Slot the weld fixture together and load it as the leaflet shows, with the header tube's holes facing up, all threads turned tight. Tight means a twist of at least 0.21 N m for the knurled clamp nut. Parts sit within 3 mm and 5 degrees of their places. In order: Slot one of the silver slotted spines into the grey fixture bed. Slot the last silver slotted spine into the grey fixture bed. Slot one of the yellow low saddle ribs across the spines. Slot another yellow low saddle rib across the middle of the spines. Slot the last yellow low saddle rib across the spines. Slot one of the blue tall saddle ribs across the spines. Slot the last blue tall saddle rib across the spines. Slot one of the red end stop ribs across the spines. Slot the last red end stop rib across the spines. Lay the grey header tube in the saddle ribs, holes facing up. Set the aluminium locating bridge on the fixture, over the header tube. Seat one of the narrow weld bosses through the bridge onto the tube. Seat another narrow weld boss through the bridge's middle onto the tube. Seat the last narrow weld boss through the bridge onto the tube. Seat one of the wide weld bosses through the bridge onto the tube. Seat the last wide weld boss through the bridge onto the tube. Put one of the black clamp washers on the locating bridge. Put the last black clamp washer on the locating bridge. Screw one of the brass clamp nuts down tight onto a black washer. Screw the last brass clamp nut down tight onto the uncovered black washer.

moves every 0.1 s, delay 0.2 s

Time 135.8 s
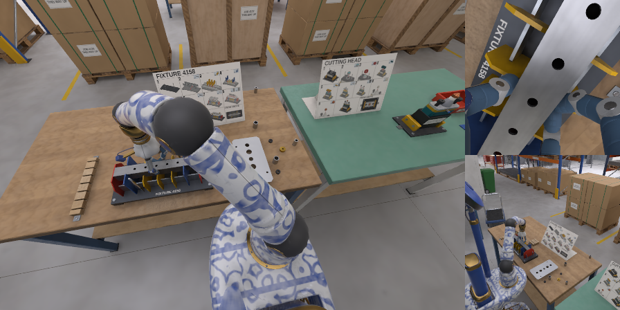C556 R424649338501599489481511598030t500466646i506516640m494516640e482551301

R500494500t500483500i535512503m465512503
R500488500t500493500i515504500m485504500
R501480500t500499500i504500500m496500500
R505474501i498498500m502498500
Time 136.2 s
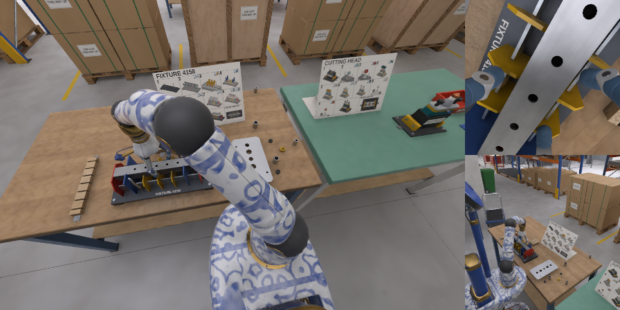C556 R424647338501599489481511598088t500448647i544527647m455527647e482551301

R511473502t500501500
R524477505
R537483507
R547489510500496500500m501500500
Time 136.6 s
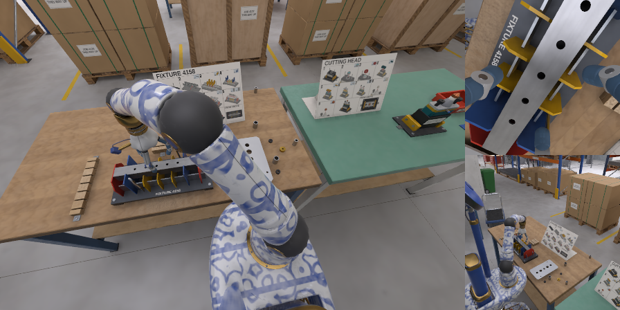C556 R427636339501599489481510598087t500449647i545526647m455526647e486547299

R552495511500491500500
R555500511501485501500
R556502511501480502500
R556504511501475502500
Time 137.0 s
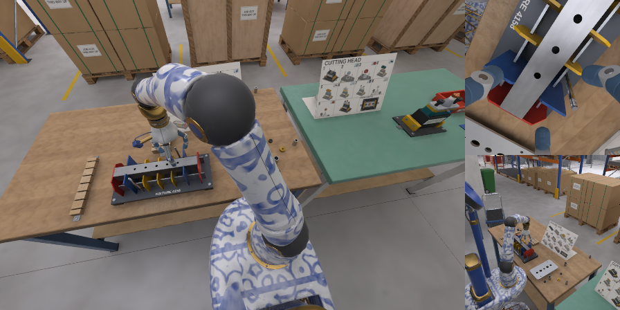C556 R446633343500600490473510596086t500449647i544525647m456526647e497539297

R556506512501472501500
R555507511502469501500
R555508511502467502500
R554509511502466502500
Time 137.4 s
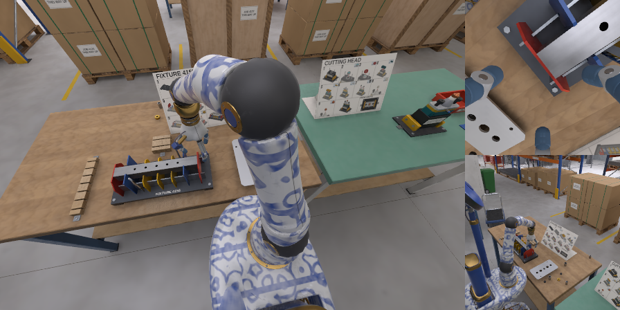C556 R470635349500600492440506579086t500449647i544525647m456526647e510534296

R554510511502466501500
R554511511502466500500
R554512511502467500500
R554514511502469501500
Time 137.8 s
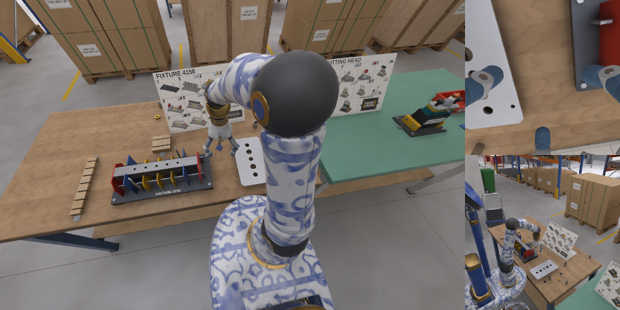C556 R492639354500600496409501542086t500449647i544525647m456526647e519531295

R553516511502472501500
R552520510502476500500
R548524509502480499500
R538527508501486499500
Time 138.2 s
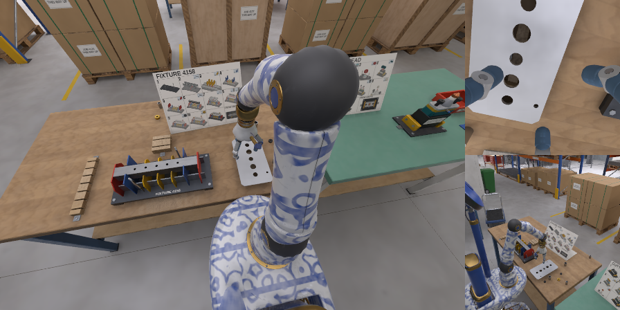C556 R515645359499600498400499500086t500449647i544525647m456526647e525531297

R527529506501491499500e501509523
R515527503
R506522501
R501512500
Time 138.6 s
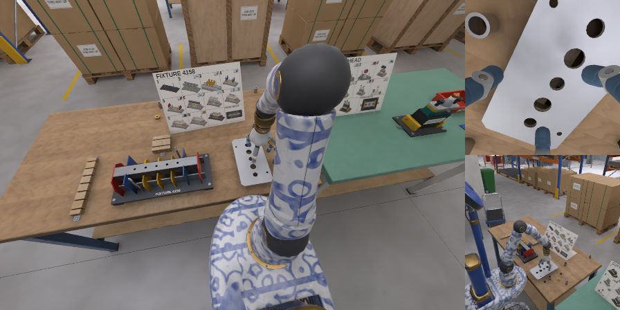C556 R529657362500600500402500481086t500449647i544525647m456526647e528534306

hold
hold
R500500500500499500500
hold
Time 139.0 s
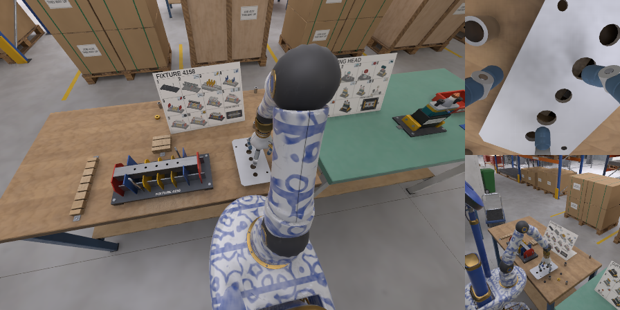C556 R530662362500600500402500482086t500449647i544525647m456526647e528536310

hold
hold
R499502500
R499504501
R498505501
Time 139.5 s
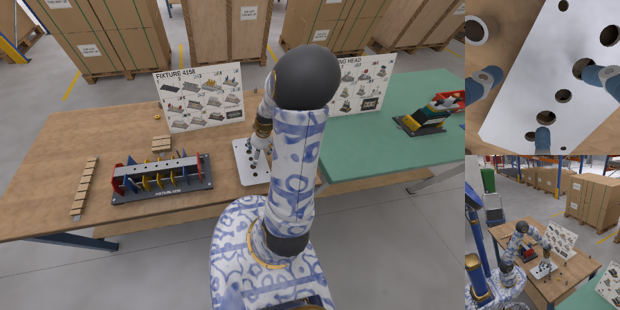C556 R530662362500600500402500481086t500449647i544525647m456526647e528536310

R499506500
R499506500
R500506500
R500505500
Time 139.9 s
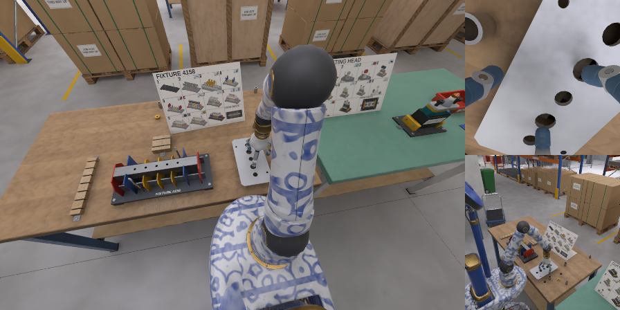C556 R529664362500600500402500481086t500449647i544525647m456526647e527537312

R500505500
R500506500
R500506500
R500506500
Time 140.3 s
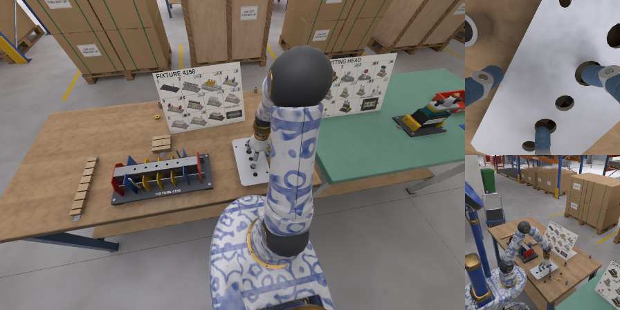C556 R529667362500600500402500481086t500449647i544525647m456526647e527538314

R500505500
R500505500
hold
Rt500501500
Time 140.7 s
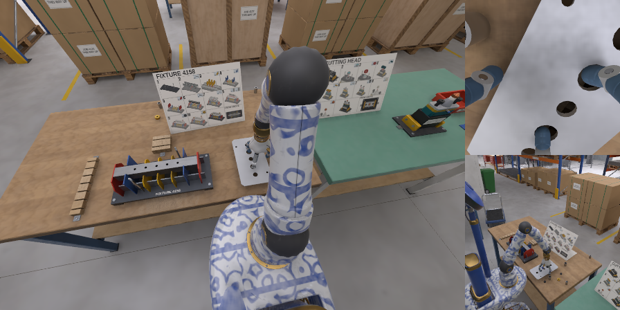C556 R529669362500600500402500481086t500449647i544525647m456526647e527539316

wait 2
Ri496498500m504497500
Rt500499500i491495500m508495500
Rt500504500i496498500m504497500
Rt500516498i484491497m516491497
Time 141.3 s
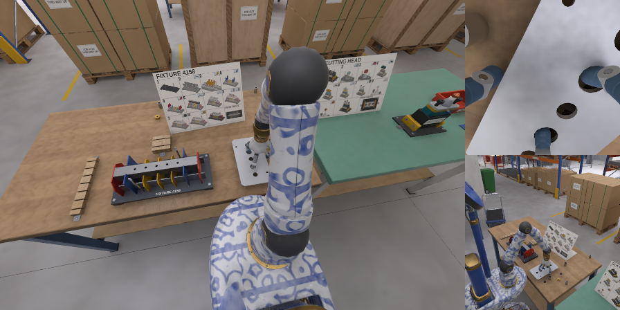C556 R529669362500600500402500481083t500449647i542524647m458524647e527540316

Rt500527494i472484490m527484490
Rt500531492i467480486m532481486
Rm530481487
R500497500i469480487
R500493500
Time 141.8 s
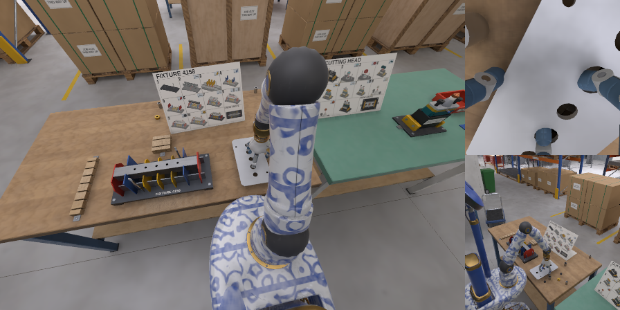C556 R529670362500600500402500481072t500452646i537522646m465522646e527540316

R500485499
R499476499501501501500
R497467499
R492464497500503500500
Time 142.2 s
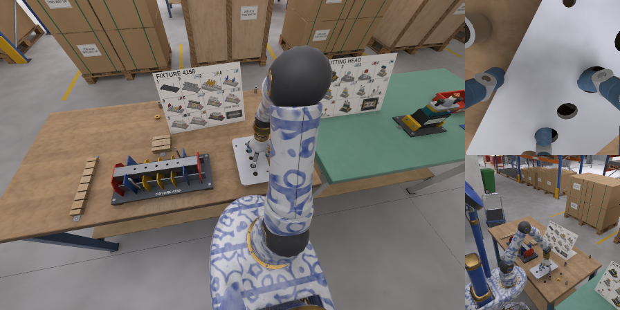C556 R529666362500600500402500481072t500452646i537523646m465522646e527539314

R481464494499508500500
R470467492499513501500
R461470489500517501500
R456473487500519501500
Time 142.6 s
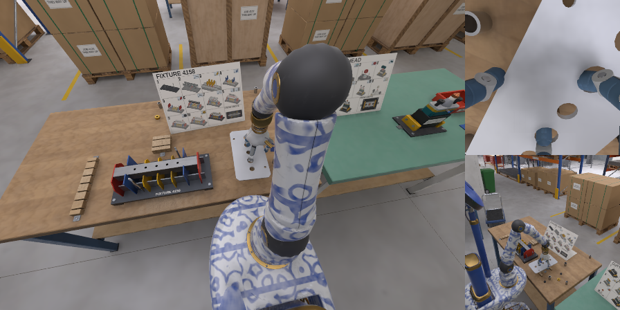C556 R524652360501600500401501489072t500452646i536523646m465522646e527533303

R455476486500520501500
R455479487499520501500i470479488m529479488
R454481487499519501500
R454483486500519501500
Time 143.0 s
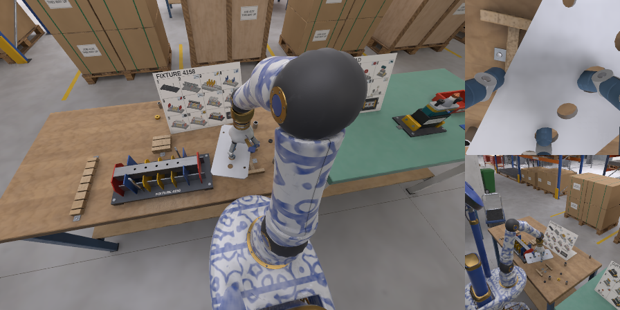C556 R506642354501600501401500517072t500452646i536523646m465522646e525530293

R455484486500519501500
R455484487500520501500
R455485487500520501500
R455486487500519502500i471478487
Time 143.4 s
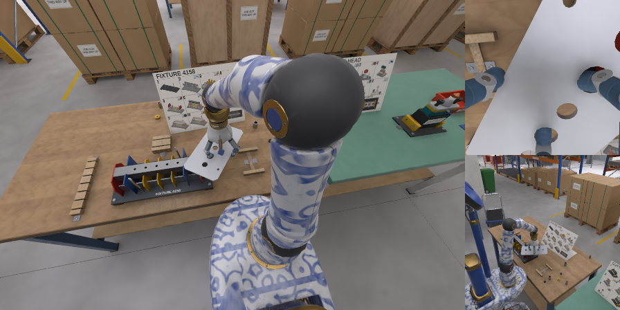C556 R487635348501600500410501543072t500452646i536523646m465522646e522529289

R455486486500519502500
R455487487500519501500
R455488486500519501500
R455489487501520501500
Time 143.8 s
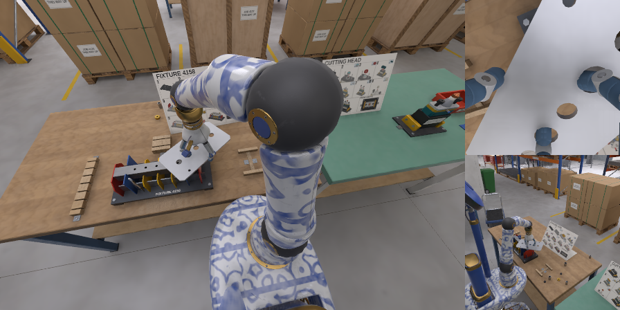C556 R468630342500600500426500567072t500452646i536523646m465522646e517530289

R455490487501520501500
R455491486500519501500e477507500
R455493486500519501500
R456496486501519501500
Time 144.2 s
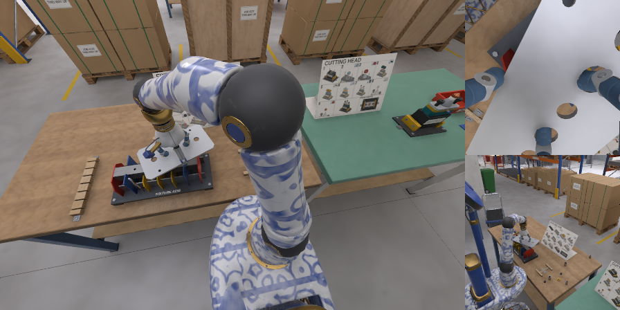C556 R450626337501600500447500585072t500452646i536522646m465522646e510532290

R459500488501518502500
R465505490501515502500
R474512492501512501500
R483517495501508501500
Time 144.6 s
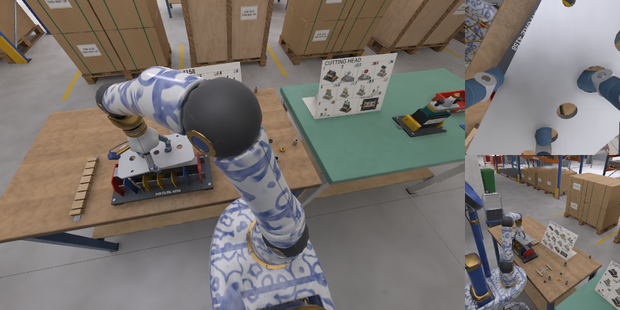C556 R432626331500600500472500596072t500452646i536522646m465522646e499536291

R492518498i471477487m528479487
R498515499
hold
hold
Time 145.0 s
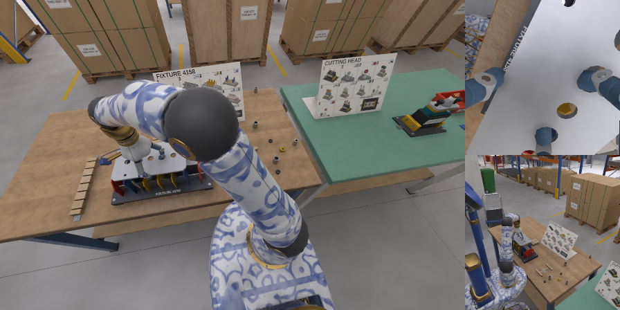C556 R425633329500600500481500598072t500452646i537522646m465522646e492540292

R501498500
hold
R500499500
R500501500501500500500
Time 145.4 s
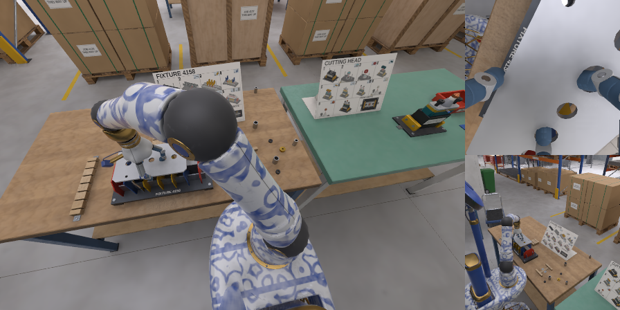C556 R425635329499600500481500598072t500452646i537522646m465522646e491541292

R501503500502500500500
R501503500
R501502500
R501502500
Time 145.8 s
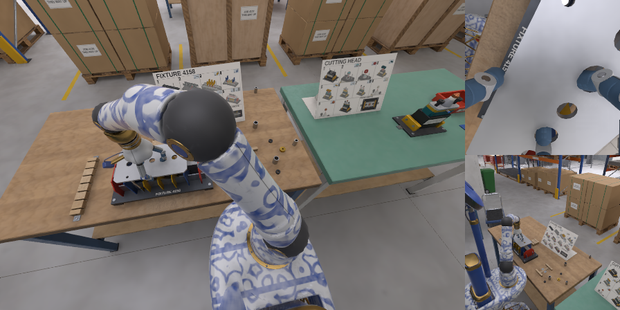C556 R425636329500600501481499598072t500452646i537522646m465522646e491541292

R500501500
R500500500
R500500500i472477488m527478488
R501501500
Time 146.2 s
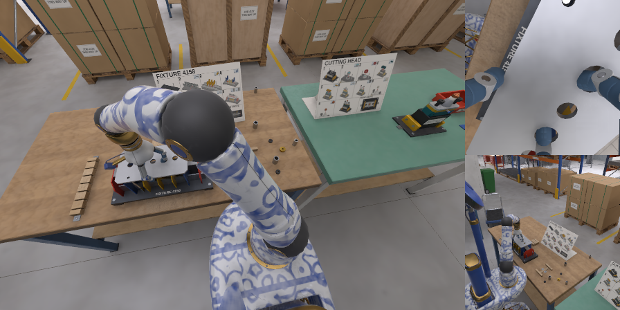C556 R425638329500600501481499598072t500452646i537522646m465522646e490541292

R500501500
R500501500
R500502500
R501503500
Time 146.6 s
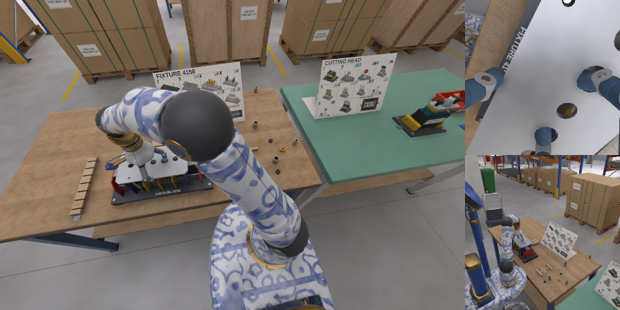C556 R425639329500600501481499598072t500452646i537522646m465522646e490542292

R501504500
R501504500
R500504500
R500504500
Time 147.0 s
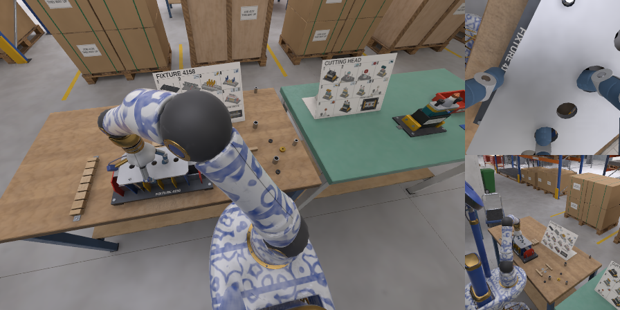C556 R426641329499600501481499598072t500452646i537522646m465522646e489542293

R500498500
hold
hold
hold
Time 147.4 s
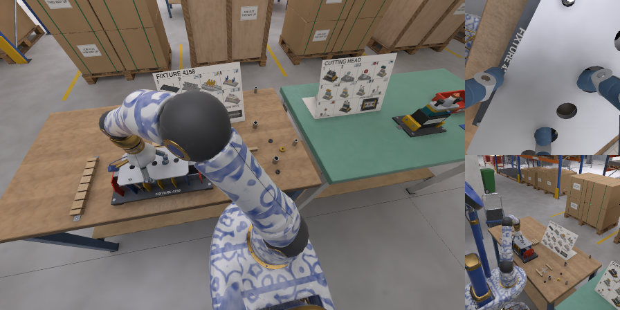C556 R425642329499600501481499598072t500452646i537522646m465521646e489542293

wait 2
Rt500528493i472479489m526481489
R500500500t500514498i487489497m513490497
Rt500499500i500500501m500500501
Ri501500500m499500500
Rt500499500i501501500m499501500
Rt500499500i501500499m499500499
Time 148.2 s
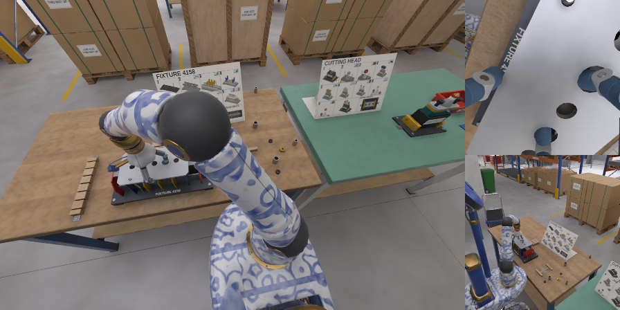C556 R425642329499600502481498598075t500450646i538523647m463522647e489542293

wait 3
R501500497
R501500496
R501499496499500500500t500501500
R501499499t500503500
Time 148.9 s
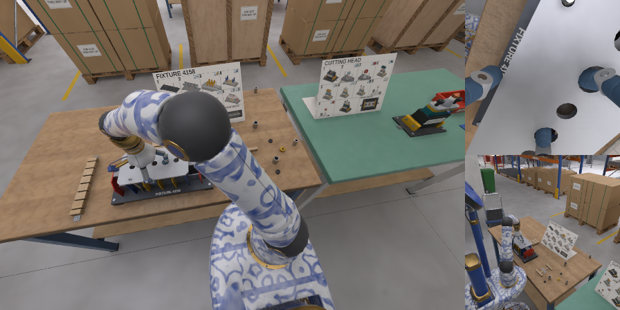C556 R425642329499600502481498598079t500449646i539524646m462523646e489542292

R500499503m501498500
R499500507
R499500506t500502500
hold
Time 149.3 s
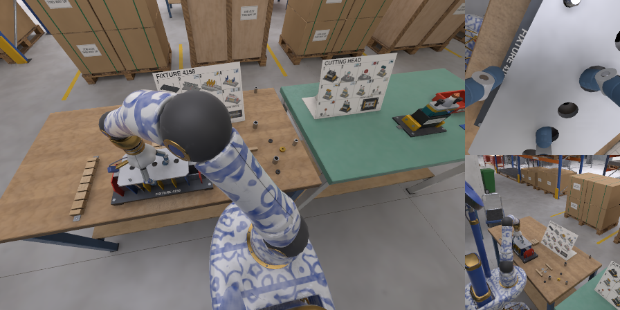C556 R426642329499600501481499598078t500450646i540524646m462524646e489542293

R500499500t500505500
R500500498
R500500498t500506499m500501500
hold
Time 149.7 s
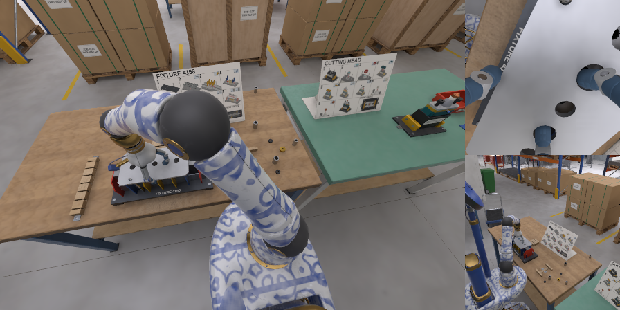C556 R425642330499600501481499598078t500449646i539523646m462522646e489543293

Rt500505499
Rt500505500
Rt500503500i501500500m498500500
R500499501t500502500i502501500
R500497501i502501501m498500501
R500489500t500502500m499500500
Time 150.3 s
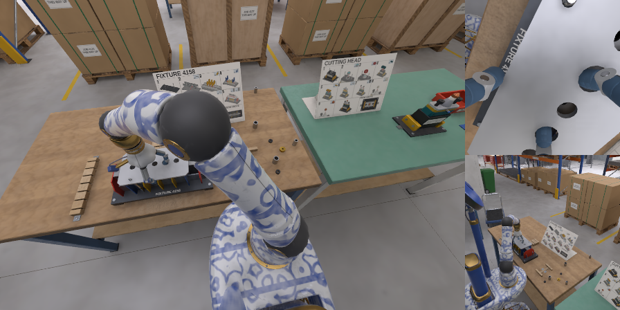C556 R425642329499600501481499598078t500451646i540524646m462524646e489542293

R502480500t500502500
R509472502t500501500
R517468505t500498500i502501500m497502500
R531469507m496502500
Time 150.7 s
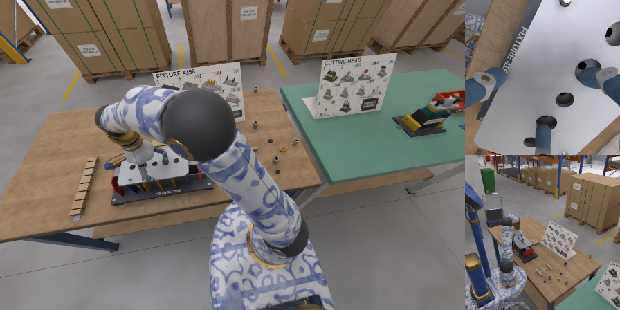C556 R426636329499600501481499598079t500452646i541525647m460524646e491541292

R542472510i502500500
R549475511
R551477512
R552478512
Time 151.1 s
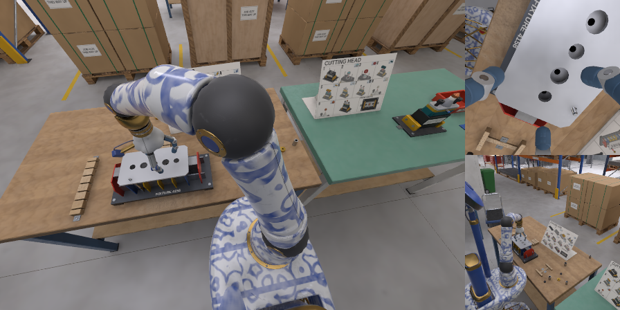C556 R440624333498600501481498598084t500450646i543525647m457526646e502535289

R552478512
R552478512499500498500
R552478512
R552479512
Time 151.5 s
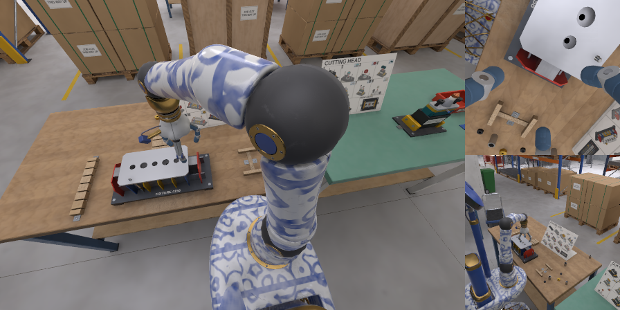C556 R461615338498600501481499598084t500450646i543525647m457526646e517529284

R552479512
R551478512
R551478513
R552478513
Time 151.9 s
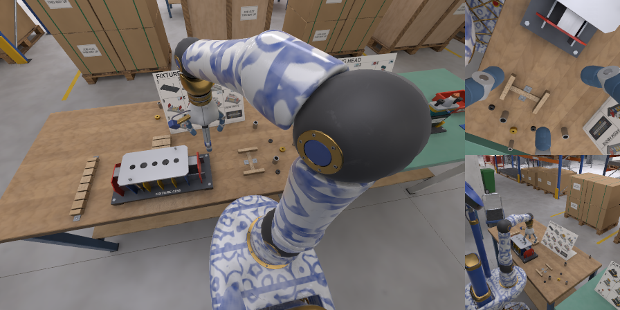C556 R483606343499600501481499598084t500450646i543525647m457526646e528527278

R552479512
R549480511
R544483511
R536490509
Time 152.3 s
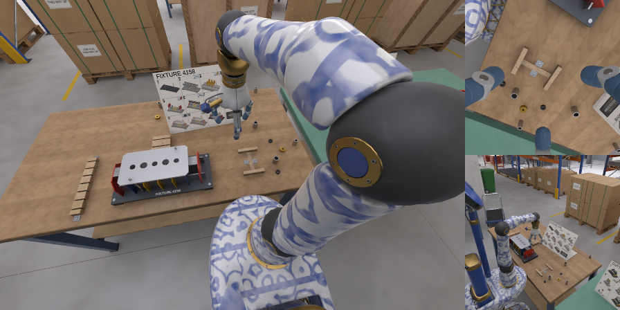C556 R504597348499600501481499598084t500450646i543525647m457526646e535526274

R526498507
R515506504
R506512502
R501509500
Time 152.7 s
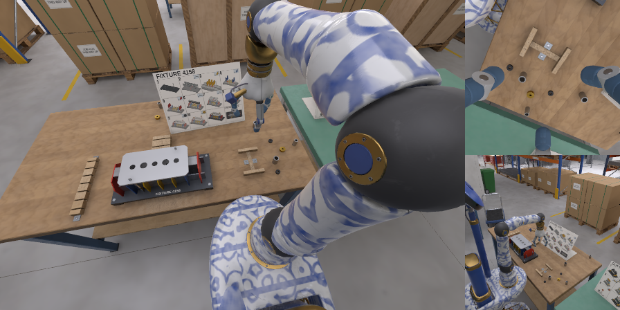C556 R517593352499600501481499598084t500450646i543525647m457526646e537527273

R500504500
R500500500
hold
hold
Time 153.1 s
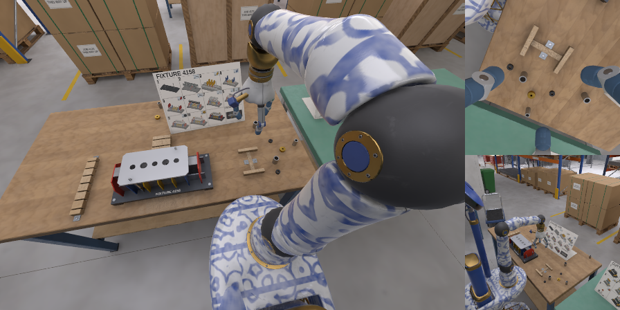C556 R518597352500600501481499598084t500450646i543525647m457526646e537527273

B500501500
B500503500
B499506500
B499508500
B499511500
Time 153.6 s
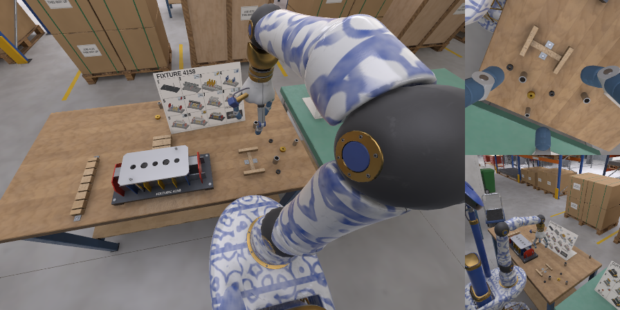C556 R518597352500600501481499598084t500450646i543525647m457526646e537527273

B499513500
B498515500
B498517500
B498520500
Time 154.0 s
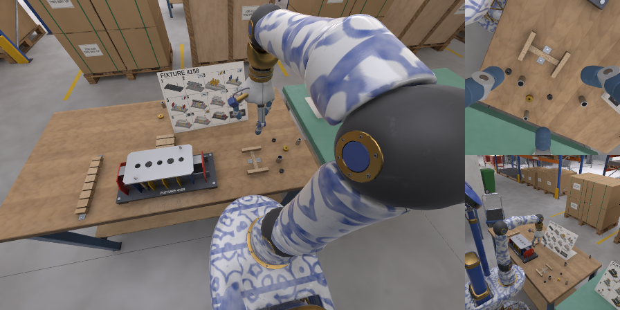C556 R518597352500600501481499598084t500450646i543525647m457526646e537526273

B498523500
B497525500
B497527500
B497529501
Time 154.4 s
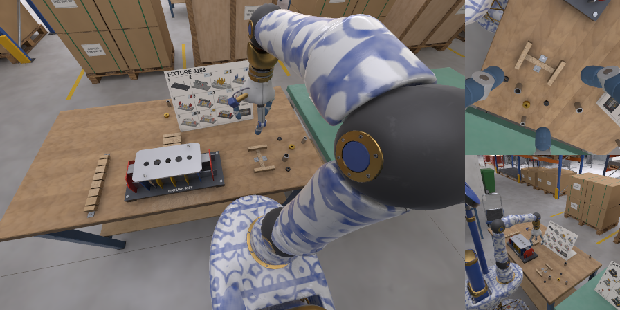C556 R518597352500600501481499598084t500450646i543525647m457526646e538527273

B497531501
B497533500
B496535500
B496537500
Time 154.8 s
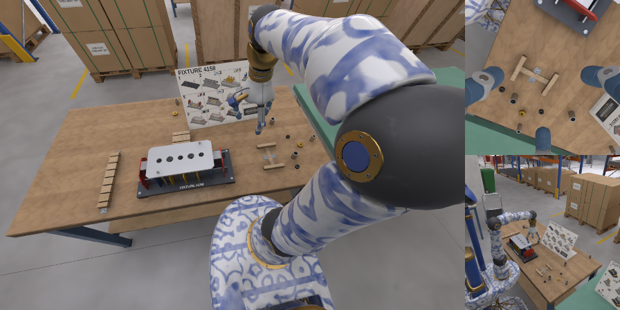C556 R518597352500600501481499598084t500450646i543525647m457526646e538527273

B496538500
B496540500
B495542500
B495544500
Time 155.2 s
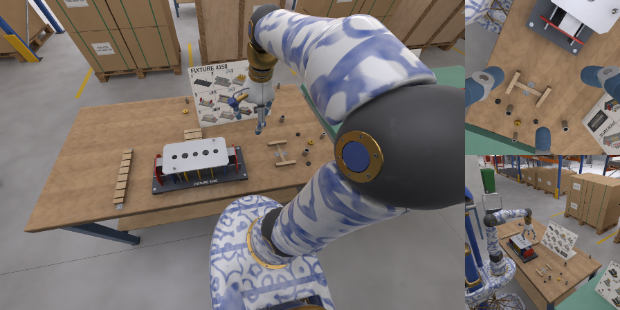C556 R518597352500600501481499598084t500450646i543525647m457526646e539527273

B495545501
B496546501
B495548500
B495549500
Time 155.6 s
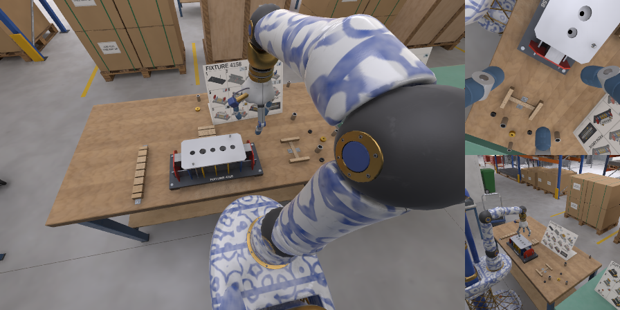C556 R518597352500600501481499598084t500450646i543525647m457526646e539527274

B495550500
B495551501
B494552500
B494553500
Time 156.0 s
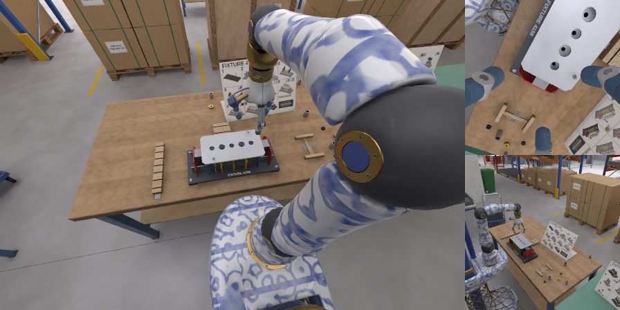C556 R518597352500600501481499598084t500450646i543525647m457526646e539527274

B494554500
B495555501
B494555501
B494555500
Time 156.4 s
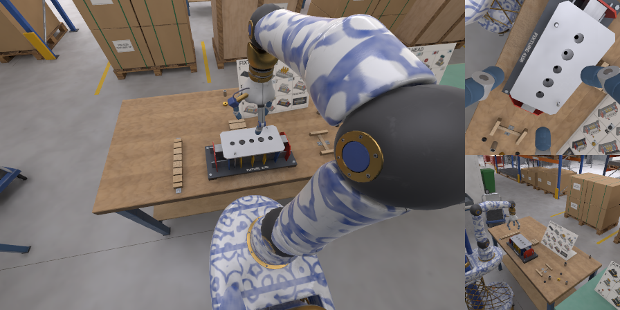C556 R518597352500600501481499598084t500450646i543525647m457526646e539527274

B494555500
B495556500
B494556501
B494556500
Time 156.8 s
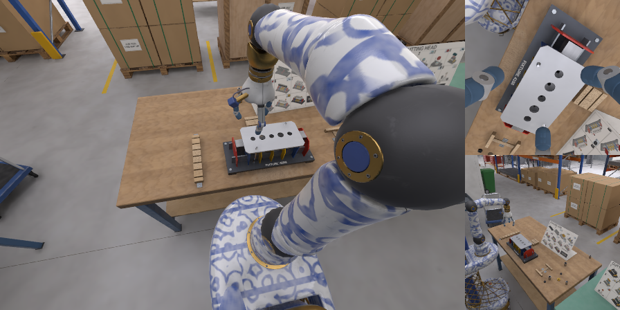C556 R518597352500600501481499598084t500450646i543525647m457526646e539527274

B494556500
B494556500
B494555501
B494554501
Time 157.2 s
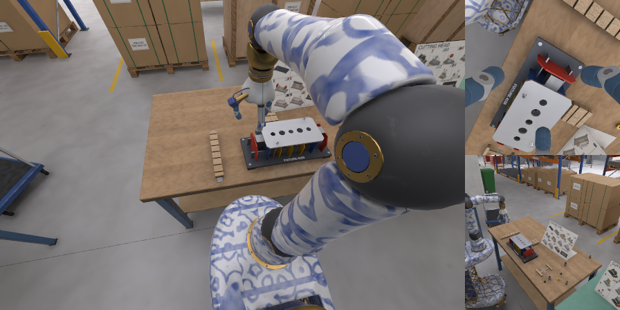C556 R518597352500600501481499598084t500450646i543525647m457526646e539527274

B495554500
B495554500
B494553500
B494552500
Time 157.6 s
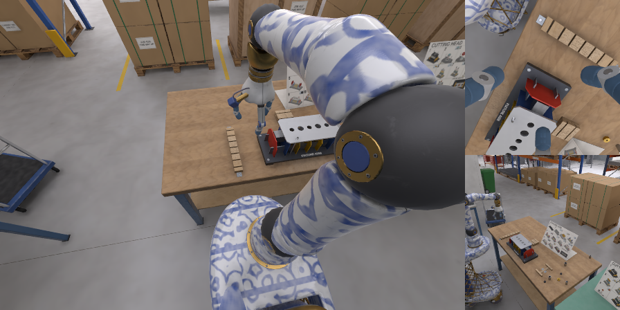C556 R518597352500600501481499598084t500450646i543525647m457526646e539527274

B495551500
B495550501
B495548501
B495547500
